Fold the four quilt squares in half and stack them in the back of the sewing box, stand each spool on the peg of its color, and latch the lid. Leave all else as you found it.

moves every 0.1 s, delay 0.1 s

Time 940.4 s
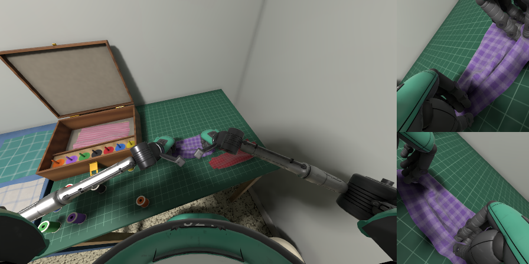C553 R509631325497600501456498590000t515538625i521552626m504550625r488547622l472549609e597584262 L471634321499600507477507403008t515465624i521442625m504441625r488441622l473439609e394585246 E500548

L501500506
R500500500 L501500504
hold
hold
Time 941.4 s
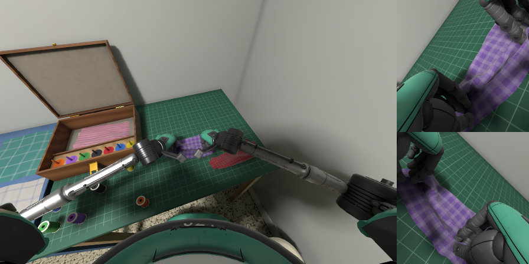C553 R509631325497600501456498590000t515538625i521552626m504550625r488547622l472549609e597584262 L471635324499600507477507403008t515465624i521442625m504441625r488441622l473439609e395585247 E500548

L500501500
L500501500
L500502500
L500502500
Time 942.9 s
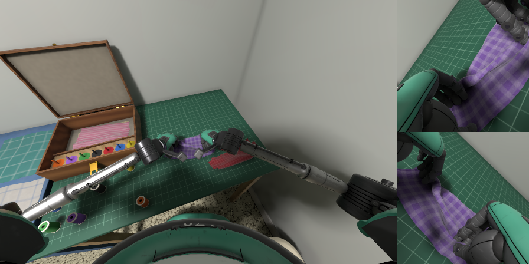C553 R509631325497600501456498590000t515538625i521552626m504550625r488547622l472549609e597584262 L472636325499600507477507403052t515489623i521421625m504423625r488421622l473420610e396586248 E500548

L500501502m500495500
L501500503t500496501i500504500m500503500r500504500l500503500
L501501503t500478500i500511499m500507499r500507500l500507500
L501501503t502463495i500517497m500511498
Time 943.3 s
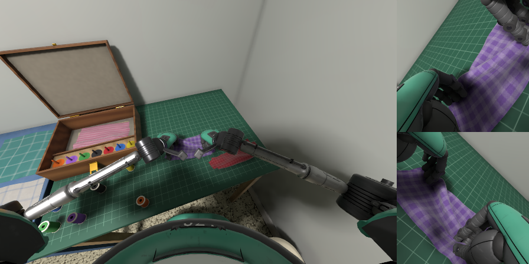C553 R509631325497600502456498590000t515538625i521552626m504550625r488547622l472549609e597584262 L472635326499600507477506403055t515493624i521424625m504423625r488423622l473421609e397586249 E500548

L500500504t502460493i499516497m500509498
L501500504500500499500t501477495i500512498m500510499r500507500l500506500
L501500503t500498500i500505500m500508500r500511500l500511500
L501500503t499508503i500502501m500507501r500512500l500512500
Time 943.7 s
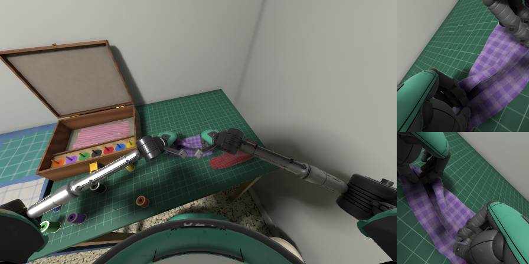C553 R509631325497600501456498590000t515538625i521552626m504550625r488547622l472549609e597584262 L472636327500600507477506403004t517457619i521441622m504435623r487432622l472430609e397587249 E500548

L501500503t499510504i500500502r500510500l500510500
L501500503t499508503i500499501
L500501502t499506502i500499501m500502501r500504500l500504500
L500501501r500504500l500503500
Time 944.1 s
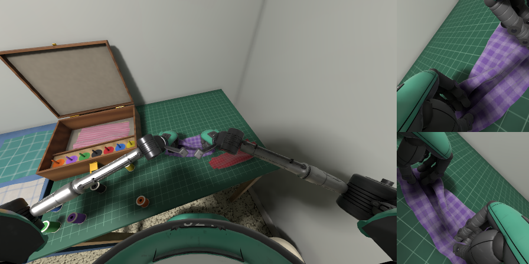C553 R509631325497600502456498590000t515538625i521552626m504550625r488547622l472549609e597584262 L473636329500600507477507403012t516467622i521441624m504440624r487442622l472440609e398587250 E500548

hold
Lt499503501m500501500l500502500
Lt500504501r500501500l500502500
Lr500501500
hold
L500500500t499505502i500499501m500499501r500499500l500498500
L500501500t499508502i500493501m500492501r500490501l499491501
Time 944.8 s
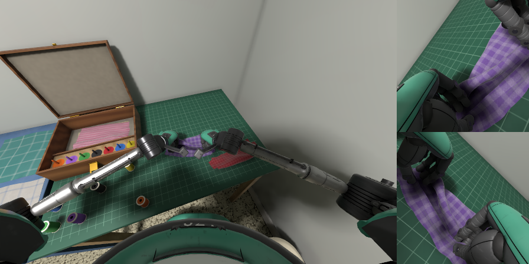C553 R509631325497600501456498590000t515538625i521552626m504550625r488547622l472549609e597584262 L473636329500600507477507403014t516469623i521440625m504441625r487445622l472443609e398587250 E500548

Lt499512501i500486500m500486500r500483500l499483501
L499502499t500513501i500486500m500486500r500481500l500481500
Lt500513501m500490500l501487499
Lt500512500r500493500
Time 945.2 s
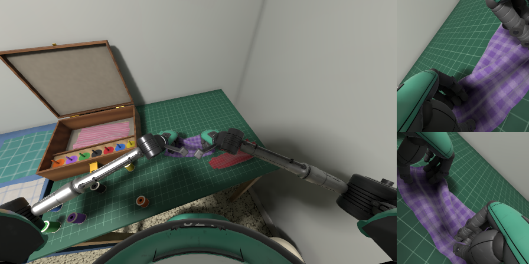C553 R509631325497600502456498590000t515538625i521552626m504550625r488547622l472549609e597584262 L473636329500600507477507403034t515476624i521426625m504427625r487427622l472425610e398587250 E500548

Lt500511500
Lt500511500
Ll500499500
Lt500508501
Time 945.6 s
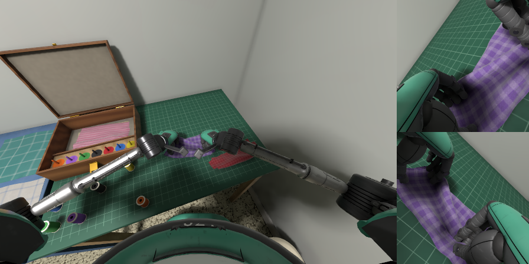C553 R509631325497600501456498590000t515538625i521552626m504550625r488547622l472549609e597584262 L473636329500600507477507403044t515483623i521424625m504424626r487423622l472422609e398587250 E500548

hold
Lt501506501
Lt501505501
Lt501504501
hold
Lt501503501
hold
L500502499
Lt501503501
Lt501503500
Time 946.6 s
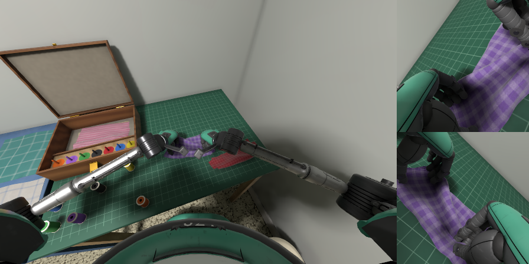C553 R509631325497600502456498590000t515538625i521552626m504550625r488547622l472549609e597584262 L473635329500600507477506403045t515484625i521424625m504424626r487423622l472421609e398587251 E500548

Lt501502500
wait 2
L500502499499500500500t501501500
L500502499498500501500
L500502500497500501500
L500502500496500501500
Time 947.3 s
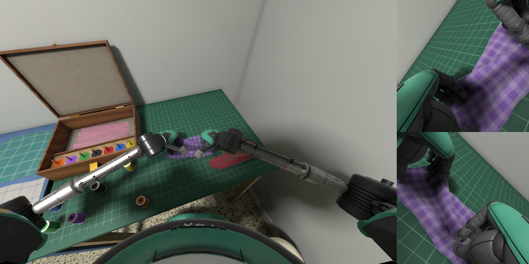C553 R509631325497600502456498590000t515538625i521552626m504550625r488547622l472549609e597584262 L473636329499600504477503403044t515483625i521424625m504424626r487423622l472421609e399587252 E500548

L500501500496500501500
L500501500t500501500
Lt500499500
L500502499i500499500
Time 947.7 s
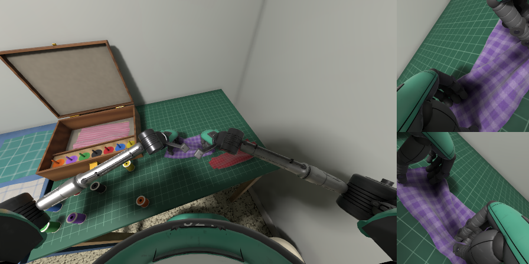C553 R509631325497600502456498590000t515538625i521552626m504550625r488547622l472549609e597584262 L473636329498600501477500403045t516484625i521424625m504424625r487423622l472421609e399587253 E500548

Lt499498500
Li501499500
hold
Lm501500500
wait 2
L500502499t500494500i500505500m500505500r500506500l500506500
L499502498t500488500i500511500m500511500r500512500l500511500
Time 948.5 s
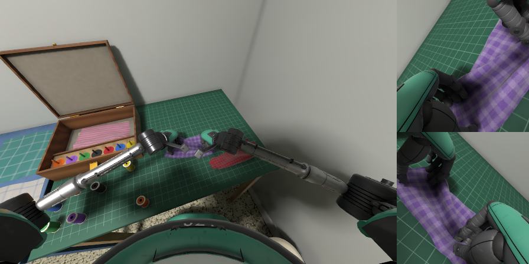C553 R509631325497600502456498590000t515538625i521552626m504550625r488547622l472549609e597584262 L473636329498600501477500403044t515483625i521424625m504424625r487423622l472421609e399587253 E500548

L499502497500500500500t500487500i500512500m500512500r500513500l500512500
L499502497t500498499i500503500m500501500r500505499l501505500
L499502497t501490497i499504499m500502499r500504499l501505500
L499502498t502484496i499507498m500504499r500503500l500504500
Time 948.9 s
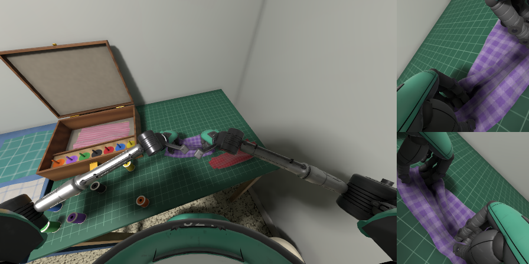C553 R509631325497600502456497590000t515538625i521552626m504550625r488547622l472549609e597584262 L473636328498600501477501403025t515473624i521432625m504433625r487436621l473433609e399587252 E500548

L499502497500500500500t502481495i499510498m500506499
L499501497i500508498
L499501497501500500500i500505499m500502499r500502500l500502500
L499501497i500503499m500502499r500502500
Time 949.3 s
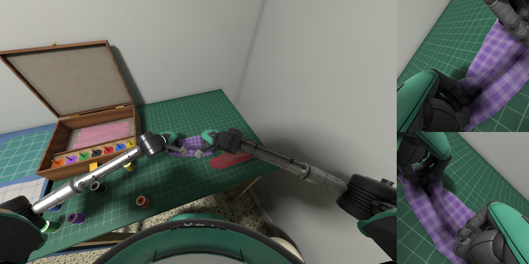C553 R509631325497600501456498590000t515538625i521552626m504550625r488547622l472549609e597584262 L472636327498600501477501403001t517456620i521441623m504438624r487439622l472437609e398587251 E500548

L499501497t500498500m500502500r500502500l500502500
L499502497500500499500r500502500
Lt500500501i500502500l500501500
Lt499502501r500502500l500502500
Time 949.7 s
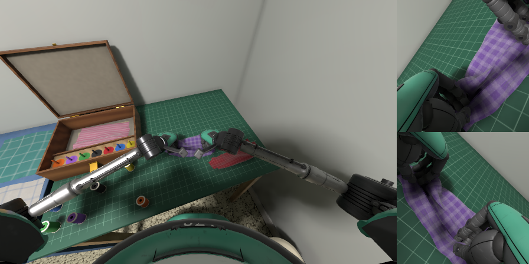C553 R509631325497600502456498590000t515538625i521552626m504550625r488547622l472549609e597584262 L472636326499600503477502403000t517455620i521441624m505440624r487441622l472439609e397587250 E500548

Lt499504502i500501501m500500501
Lt499505502i500500501
Lt499505502i500499501r500501500l501501500
Lt500504501r500502500l501502500
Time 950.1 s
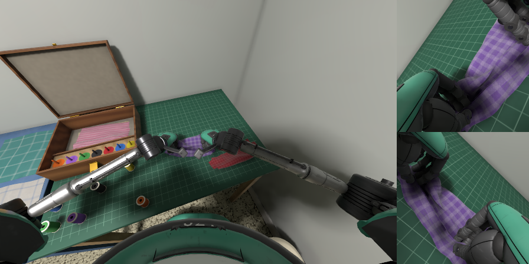C553 R509631325497600502456498590000t515538625i521552626m504550625r488547622l472549609e597584262 L472636326499600503477503403005t515461623i520441625m505440625r487443622l472441609e397587250 E500548

Lt500503501
Lt500503501l500501500
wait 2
L500502499t500498500i500501500m500501500
Lt500496499i500502500
L500501499t500496499m500502500
Lt500496499i500503499r500501500l500501500
hold
